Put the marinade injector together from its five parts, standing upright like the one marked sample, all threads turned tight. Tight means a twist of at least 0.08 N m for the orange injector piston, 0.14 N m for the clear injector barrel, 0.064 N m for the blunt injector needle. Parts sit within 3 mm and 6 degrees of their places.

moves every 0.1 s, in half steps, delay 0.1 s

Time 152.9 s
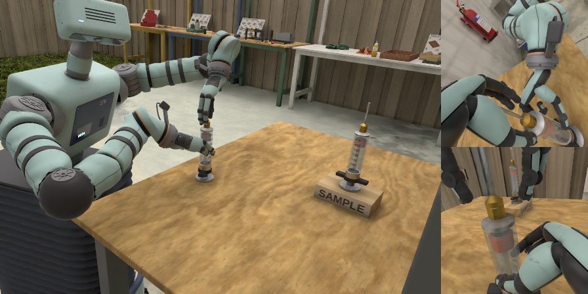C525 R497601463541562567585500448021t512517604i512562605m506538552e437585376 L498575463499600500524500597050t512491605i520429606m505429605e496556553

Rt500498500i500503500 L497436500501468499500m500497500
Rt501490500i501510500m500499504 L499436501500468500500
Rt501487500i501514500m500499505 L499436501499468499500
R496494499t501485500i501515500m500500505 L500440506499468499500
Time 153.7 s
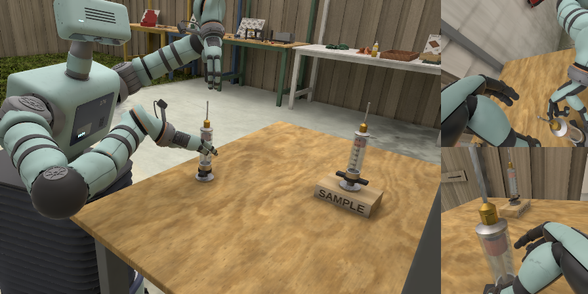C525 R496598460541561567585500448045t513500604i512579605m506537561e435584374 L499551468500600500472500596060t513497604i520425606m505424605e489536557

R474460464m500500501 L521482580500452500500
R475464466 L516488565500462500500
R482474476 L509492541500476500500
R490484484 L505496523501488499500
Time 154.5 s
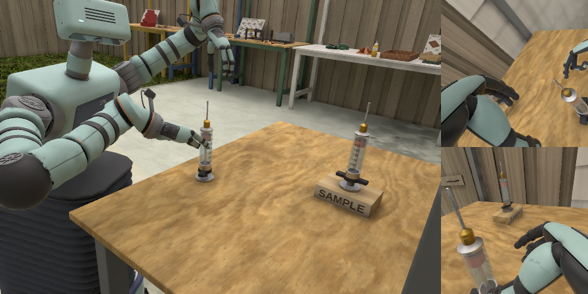C525 R490590451541562567585500448046t513500604i512579605m506537562e423574367 L504548485500600500440500580060t513497604i520425606m505424605e482532572

hold
R497490489
R495482474
R492474455
R491466442
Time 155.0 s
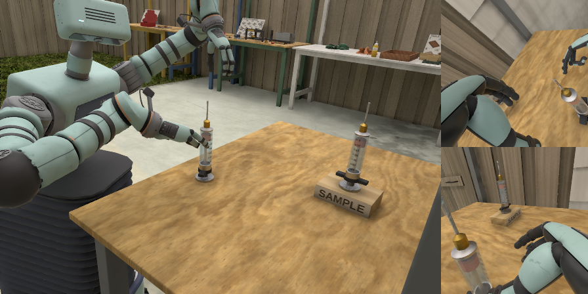C525 R490588447541562567585500448046t513500604i512579605m506537562e420573365 L504548485500600500440500580060t513497604i520425606m505424605e482532572

R492468452
R496478467
R499490484
hold
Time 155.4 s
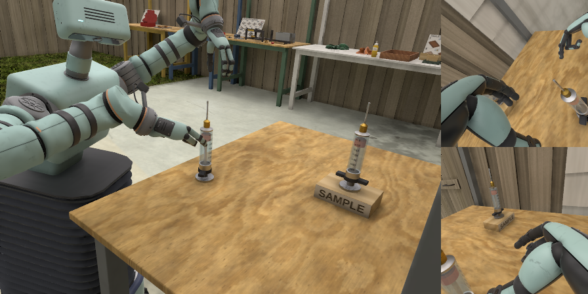C525 R489582438541561567585500448046t513500604i512579605m506537562e407566361 L504548485500600500440500580060t513497604i520425606m505424605e482532572

R499496501
hold
hold
hold
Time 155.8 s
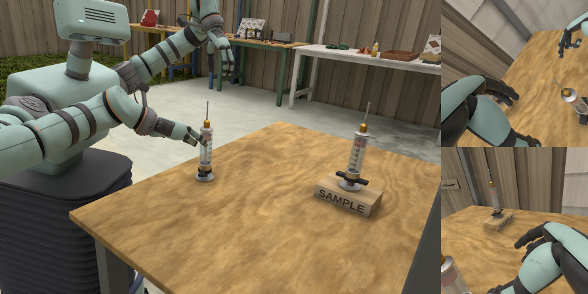C525 R489582437541562567585500448046t513500604i512579605m506537562e406566361 L504548485500600500440500580060t513497604i520425606m505424605e482532572

hold
hold
hold
hold
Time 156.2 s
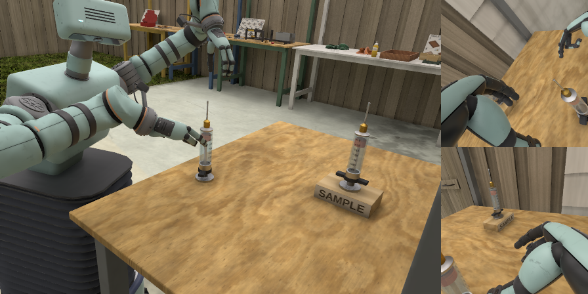C525 R489582437541562567585500448046t513500604i512579605m506537562e406566361 L504548485500600500440500580060t513497604i520425606m505424605e482532572

done
